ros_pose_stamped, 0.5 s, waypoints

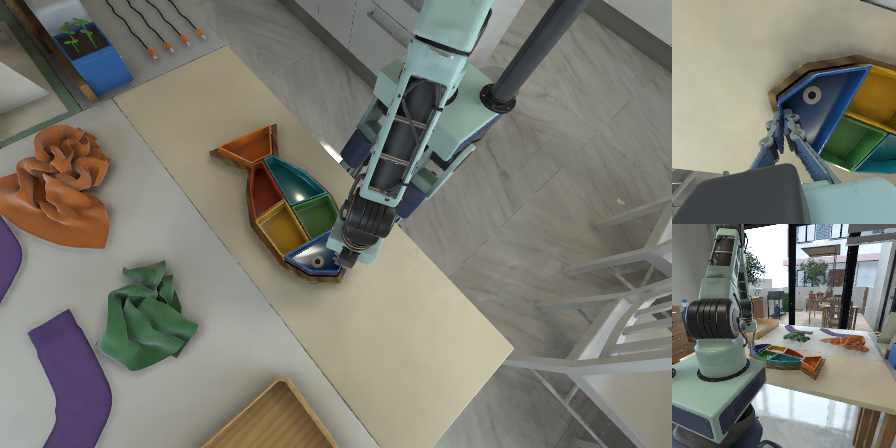R 443 183 850, 1 -4 -100, 46 -89 4, 4. Base. Camera 652 284 1576, -32 -23 -92, -76 65 10
pose: {position: {x: 0.4426, y: 0.1831, z: 0.8502}, orientation: {x: 0.971, y: 0.237, z: 0.001, w: 0.019}}
gripper: {position: 0.0035}
base: {forward: 0.0000, left: 0.0000, turn_left: 0.000}

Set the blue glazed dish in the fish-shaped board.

pose: {position: {x: 0.4432, y: 0.1830, z: 0.8379}, orientation: {x: 0.971, y: 0.237, z: 0.002, w: 0.020}}
gripper: {position: 0.0000}
base: {forward: -0.0002, left: 0.0000, turn_left: 0.000}
